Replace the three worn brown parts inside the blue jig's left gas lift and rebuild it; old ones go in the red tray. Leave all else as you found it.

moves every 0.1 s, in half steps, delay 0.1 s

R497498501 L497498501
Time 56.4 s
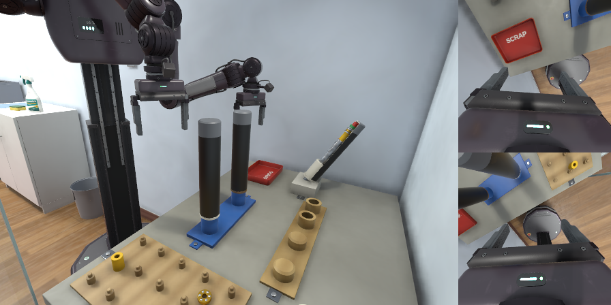C520 R460538396500600500418500443110e402417391 L524551471500600500418500443110e442527497

R497494501 L497494501
R497482501e503486499 L497482501e503482499
R497466501e503468499 L497464501e503464499
R497454501e502458501 L497452501e504456498
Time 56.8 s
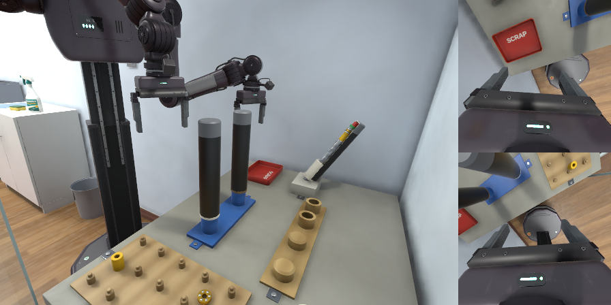C520 R460535396500600500418500443110e402415391 L524548471500600500418500443110e443525497

R494446501e499454502 L496446502e508458498
R496448502e497456501 L497450501e507460500
R497458501e503464499 L497458501e504460501
R497462501e503464499 L497460501e503460499
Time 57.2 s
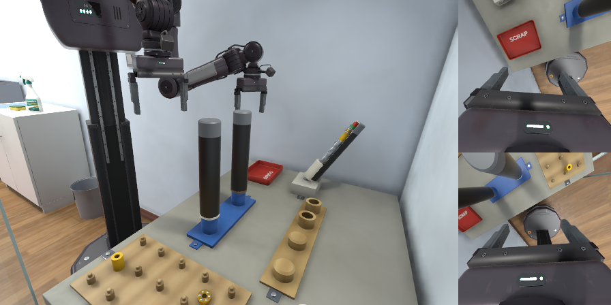C520 R460524396500600500418500443110e401405392 L524537471500600500418500443110e443516497

R497460501e503464499 L497460501e503460499
R497462501e503464499 L497460501e501460498
R497470501e507470500 L496468499e498460499
R494484501e507484500 L496484499e498474499
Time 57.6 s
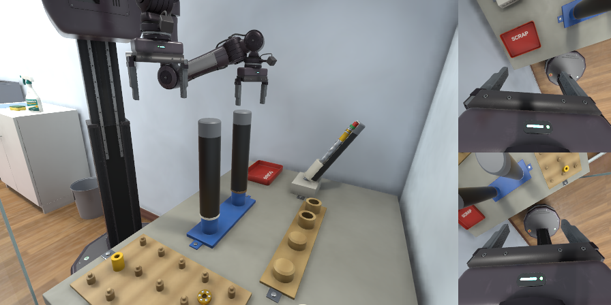C520 R460517396500600500418500443110e401396392 L524529471500600500418500443110e443506497

hold
hold
hold
L499496502
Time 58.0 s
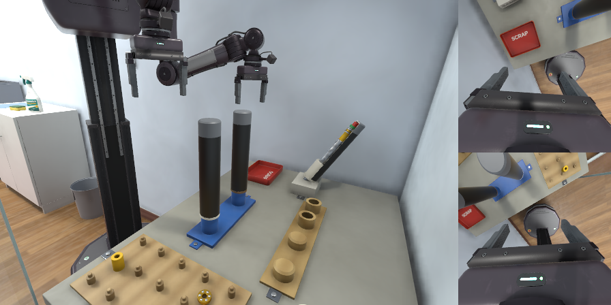C520 R460515396500600500418500443110e402394391 L524528471500600500418500443110e442503497

R497498501
R498498503
R497500508501502498500
R500502514504506498500
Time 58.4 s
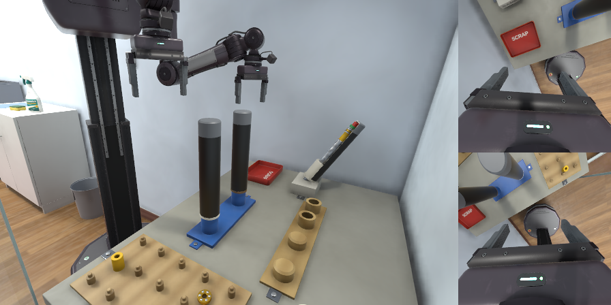C520 R460515397500600500418500443110e402394392 L524527471500600500418500443110e442503497

R502506526507510497500
R504508534509514497500
R505508542512518496500e497524479
R508506549515522496500e496530473
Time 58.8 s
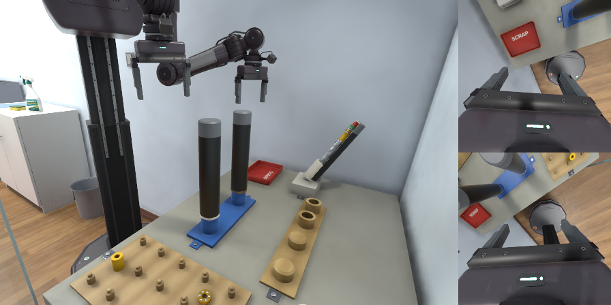C520 R461517402502600505414504450110e402396390 L524527471500600500418500443110e442503497

R510506557518526495500e496534473
R513502564519530496500e496538473
R515500568521534497500e494542472
R517494569524540497500e491546470
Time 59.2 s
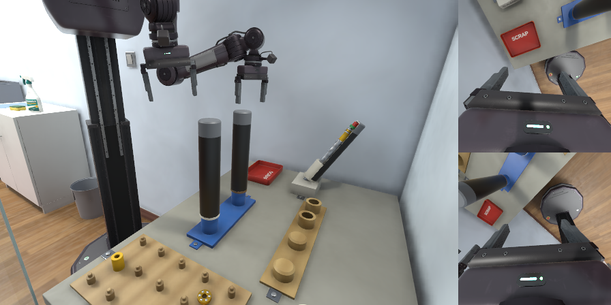C520 R464518414506598517406512469110e401403384 L524527471500600500418500443110e442503497

R518490570527544499500e488552468
R520484567529546500500e487558469
R524476562532552502500e482562469
R525470556535556504500e476566467
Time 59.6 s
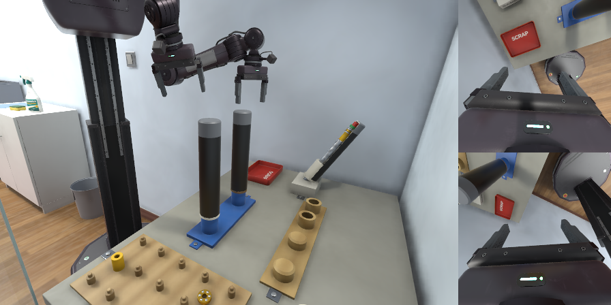C520 R469516431517592535401514510110e398414377 L524528471500600500418500443110e442503497

R525466546536560507500e474572471
R527464532539564509500e470574473
R528462519542566513500e464580478
R528462504544568517500e459582482
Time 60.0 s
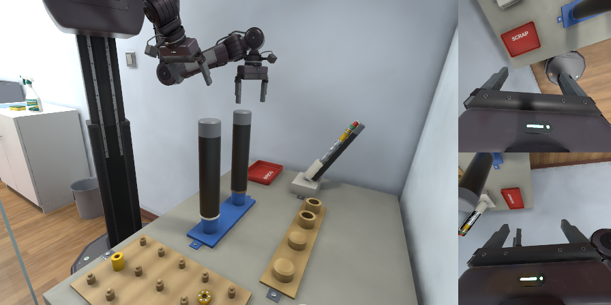C520 R476508440531581549418497557110e392429370 L524527471500600500418500443110e442503497

R526464493544568517500e457584488
R526466491543564514500e459584497
R527466496540554508500e466584508
R529466503533542501500e472586520
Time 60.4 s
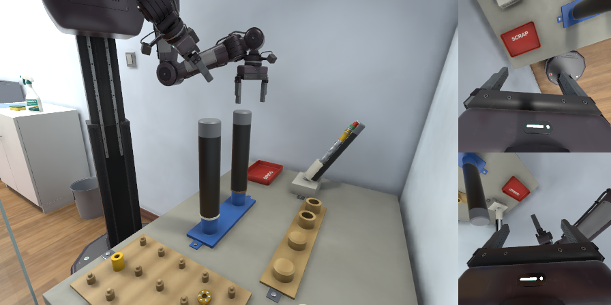C520 R482501439546570554452468582110e383448367 L524527471500600500418500443110e443503496

R532464507528536494500e477586530
R531464501526536493500e479584539
R528466487526536493500e476582544
R522474471525538495500e472580549
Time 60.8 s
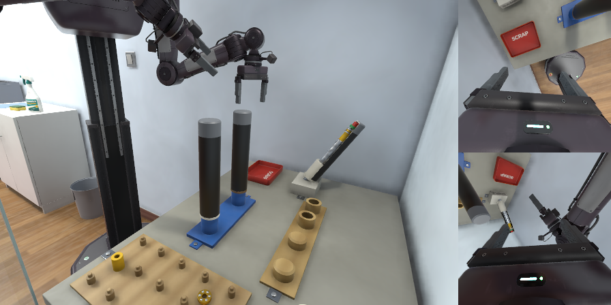C520 R490493439565555552480446582110e378467374 L524527471500600500418500443110e443503496

R514486454524542499500e468578555
R505500438526544505500e464572560
R493516428526546508500e461566565
R482528426529548510500e458562570
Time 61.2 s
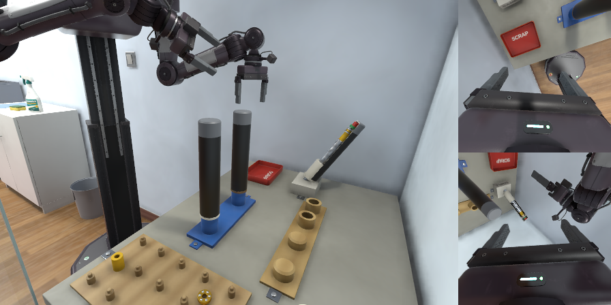C520 R493491429578548540503433574110e370484385 L524527471500600500418500443110e443503496

R472530433535550512500e456554574
R467524449545550511500e453546574
R463516461556552506500e450540575
R459512468561556502500e446534577
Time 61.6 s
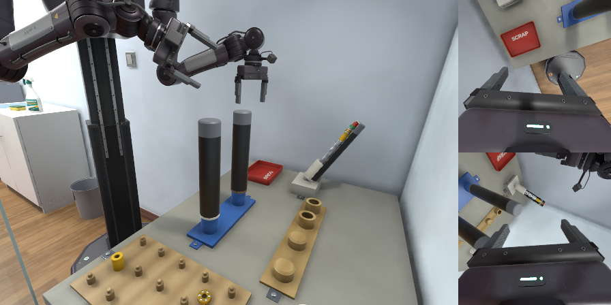C520 R488498413586546521537415538110e359496402 L524527471500600500418500443110e443503496

R455510467564556502500
R447512464564556502500
R439518462562556501500
R433524460559554501500
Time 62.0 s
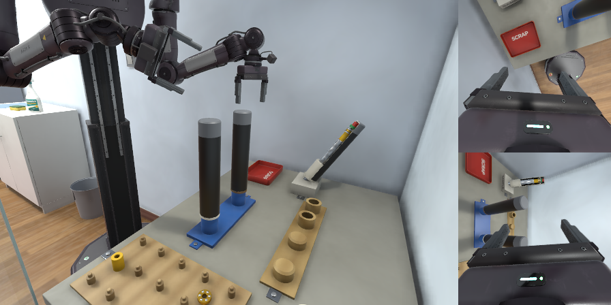C520 R477501405590543504542413476110e347502419 L524527471500600500418500443110e443503496

R427528461555554503500
R424528463554554502500
R420530465549552502500e451486563
R416532468547550502500e452482557
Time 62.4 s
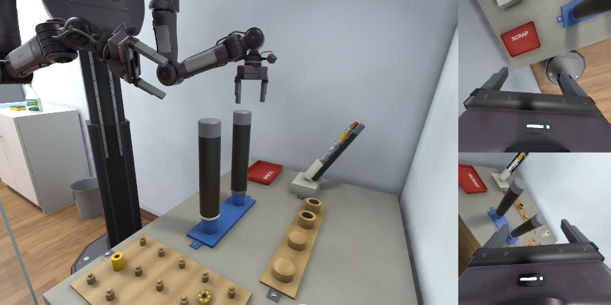C520 R461507396587547486523435427110e334502436 L524527471500600500418500443110e443503496

R414532471544548503500e457478558
R414530474539546502500e461474555
R415528479535544502500e464474550
R416526485532542502500e466472547
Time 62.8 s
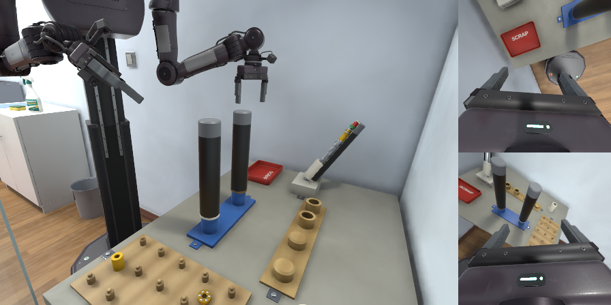C520 R442514389578556472493463407110e324497449 L524527471500600500418500443110e443503496

R420524487529540503500e471472543 L497498501
R423522489527538503500e474470538
R428518493525534502500e476472532
R433514496521532502500e478474529
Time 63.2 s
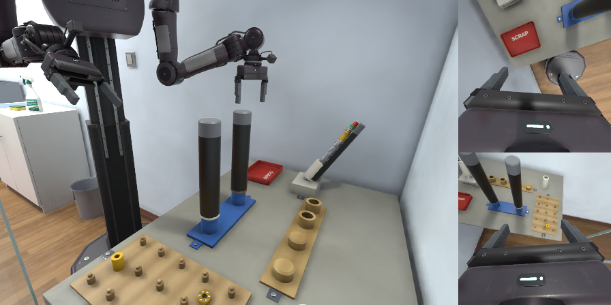C520 R425520387567565464465484408110e316490459 L524527471500600500418500443110e443503496

R440512496518528502500e481476525
R446510498515524503500e486476522
R452508499513522502500e487478520
R461506500509520501500e489484517
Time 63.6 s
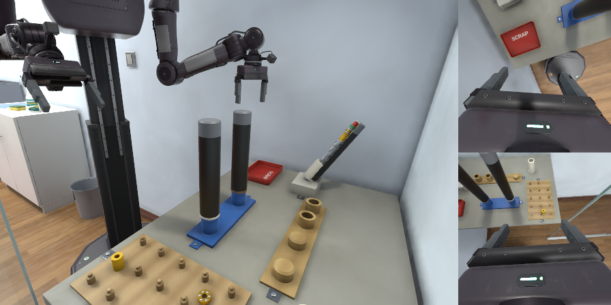C520 R412522386557571460446496416110e311484465 L524527471500600500418500443110e443503496

R468504501506514502500e491488511
R476502501506510502500e493490507
R481500499504508501500e496492507
R489500502
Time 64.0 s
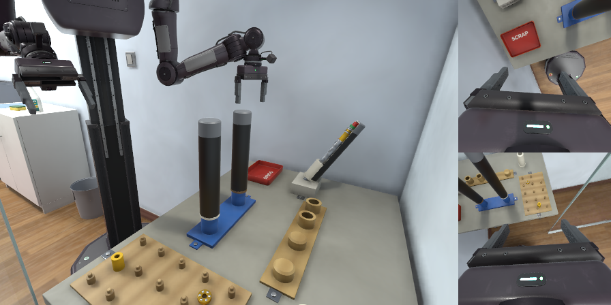C520 R406523385552574458438500422110e309481468 L524527471500600500418500443110e443503496

R496500502
hold
R497500501
hold
hold
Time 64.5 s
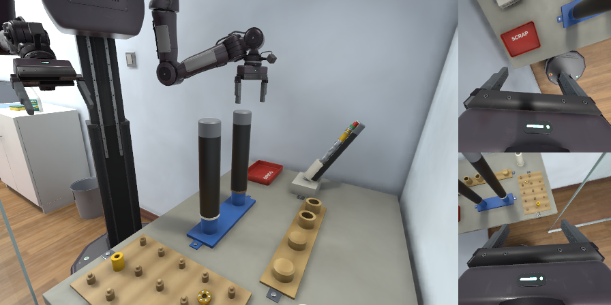C520 R405523385552574458437500422110e309480468 L524527471500600500418500443110e443503496

L501500498499500497500
L508506496500500493500
L514512490502502487500
L523516484503504481500
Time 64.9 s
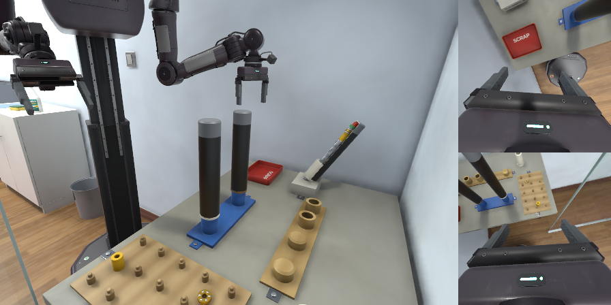C520 R405523385552574458437500422110e309480468 L526529470504600500418503443110e443503497

L528520476501504477500
L528524466497506472500
L527528453494510469500
L522530442491512467500
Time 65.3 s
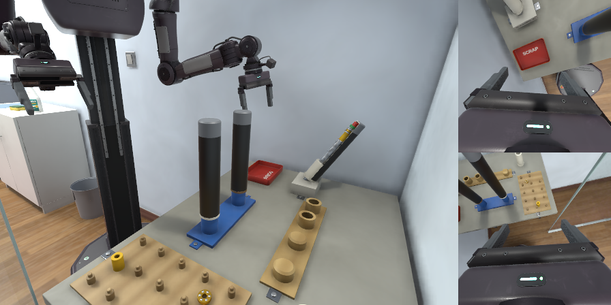C520 R405523385552574458437500422110e309480468 L532534463523597500417519447110e442503503

L511532430483514467500
L496534420477516470500e484494535
L478534411472518474500e488492543
L459536407467520481500e487490542
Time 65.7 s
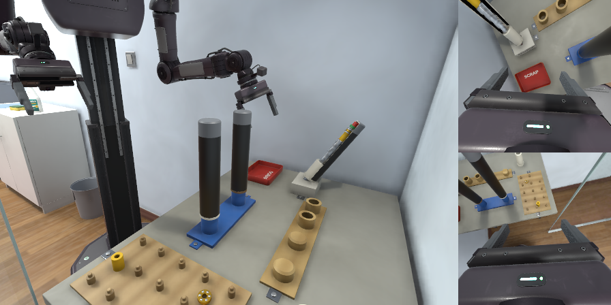C520 R405524385552574458437500422110e309480468 L534542447544589484418532453110e439502510

L440534407463522487500e484488538
L420532411461524493500e484486538
L406530418461522500500e487486537
L396526428461520505500e488486535
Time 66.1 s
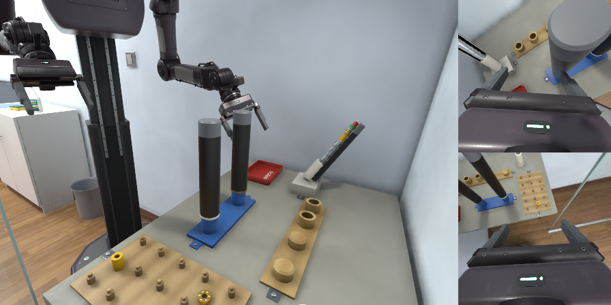C520 R405523385552574458437500422110e309480468 L520550427546576454413527458110e437499519

L396520443463520509500e489486531
L399514457468518512500e491488528
L407508469473514515500e495488526
L406510471477516516500e497490519
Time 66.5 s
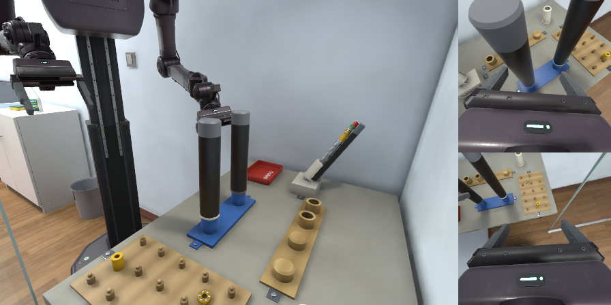C520 R405523386552574458437500422110e309480468 L501553416536563431408512463110e434496526

L426506467482516512500e502496508
R497502493 L459504482490510508500e506498506
L482502495e504498505
Le503498502
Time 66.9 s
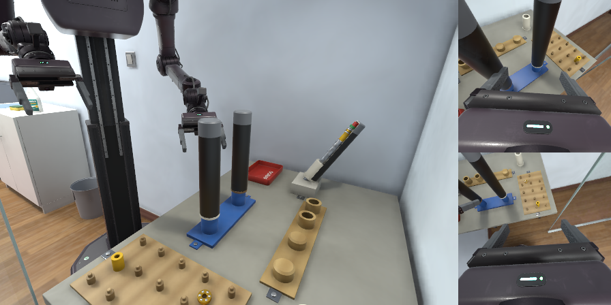C520 R405524385552574458437500422110e309480468 L486555410524557422404501471110e433495529

hold
hold
hold
L498498499
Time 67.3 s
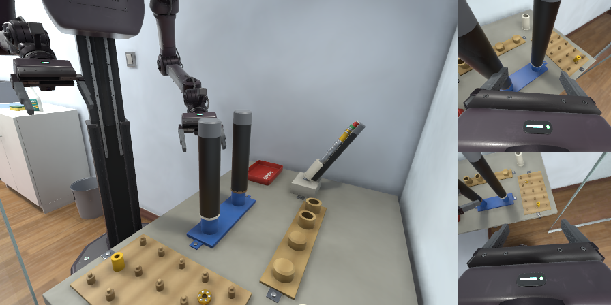C520 R405523385552574458437500422110e309480468 L486555411524557422404500471110e433494529

hold
L498498499
L497498501
hold
hold
